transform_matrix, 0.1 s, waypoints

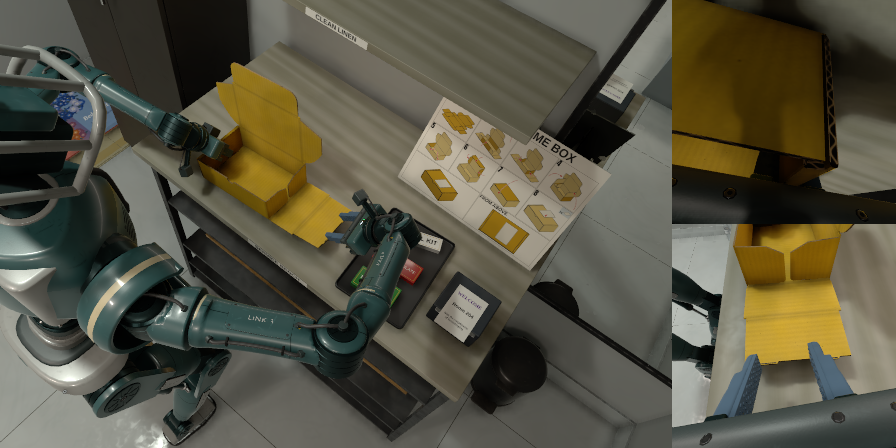R 487 -289 99, -2 71 -70, 98 14 12, 50. L 497 103 28, 58 -7 -81, -6 99 -13, 9. Base. Camera -31 -596 1095, 45 27 -85, 64 -76 9
right matrix: -0.181 0.983 -0.017 0.487 0.691 0.139 0.709 -0.289 0.700 0.117 -0.705 0.099; gripper: 0.050
left matrix: -0.814 -0.056 0.578 0.497 -0.121 0.990 -0.075 0.103 -0.568 -0.131 -0.812 0.028; gripper: 0.009
base: 0.000 0.000 0.000

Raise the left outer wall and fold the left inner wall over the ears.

right matrix: -0.024 0.999 -0.023 0.486 0.586 0.033 0.810 -0.303 0.810 0.006 -0.586 0.059
left matrix: -0.812 -0.055 0.581 0.497 -0.139 0.985 -0.100 0.103 -0.567 -0.162 -0.808 0.028; gripper: 0.000
